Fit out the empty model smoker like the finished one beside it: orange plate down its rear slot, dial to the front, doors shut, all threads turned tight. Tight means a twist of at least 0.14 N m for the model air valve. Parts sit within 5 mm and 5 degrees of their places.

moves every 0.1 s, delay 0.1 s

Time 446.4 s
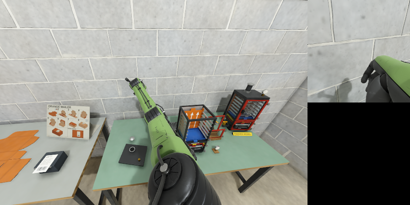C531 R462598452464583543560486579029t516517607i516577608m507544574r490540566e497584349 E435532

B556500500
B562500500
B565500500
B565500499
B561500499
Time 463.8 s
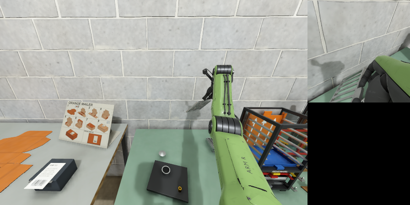C520 R581554410466591523578514561015t518525608i518565608m507544566r490538559e562557330 E472521

R477448487506484499500
R478448484506484498500
R479448482506484498500
R481450480507485498500
R484453480507486497500
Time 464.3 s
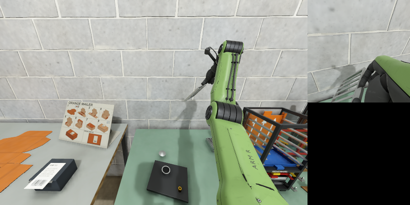C520 R569528402461590522557505582015t518525608i518565608m507544566r490538559e556543330 E472521

R488462482506488498500
R492473487504491498500
R496486493
hold
R500499500
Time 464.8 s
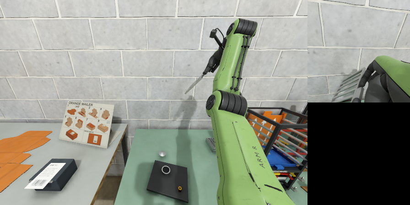C520 R565514395461589522544497590015t518525608i518565608m507544566r490538559e554533327 E472521

hold
hold
B500500496
B500500491
B500500483
